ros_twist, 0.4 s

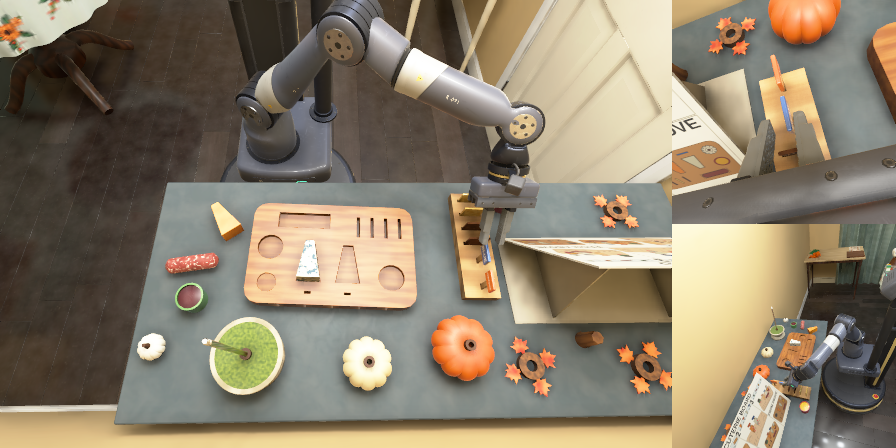R 468 499 102, 66 -1 -75, -2 -100 0, 22. Base. Camera 724 166 734, -41 3 -91, 1 100 2

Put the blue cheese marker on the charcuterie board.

twist: {linear: {x: 0.049, y: -0.007, z: -0.069}, angular: {x: -0.01, y: 0.02, z: -0.02}}
gripper: {position: 0.013}
cmd_vel: {linear: {x: 0.000, y: 0.000}, angular: {z: 0.000}}
